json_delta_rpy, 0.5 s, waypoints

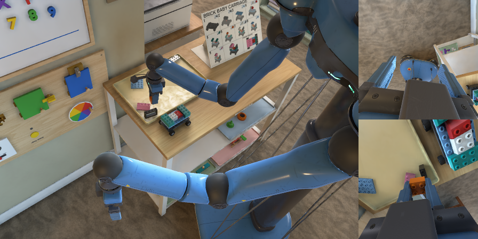R 458 -416 109, 1 -1 -100, -19 98 -1, 31. L 635 111 241, 0 0 -100, 0 -100 0, 94. Base. Camera 568 489 1155, -16 -59 -79, -98 15 8

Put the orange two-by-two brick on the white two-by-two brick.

{"right": {"position": {"x": -75.0, "y": 77.6, "z": 2.4}, "rotation": {"roll": 0.5, "pitch": 0.5, "yaw": 17.7}, "grip": 0.01}, "left": {"rotation": {"roll": 0.0, "pitch": -0.1, "yaw": 0.0}}, "base": {"forward": -0.1, "left": -0.1, "turn_left": 0.0}}
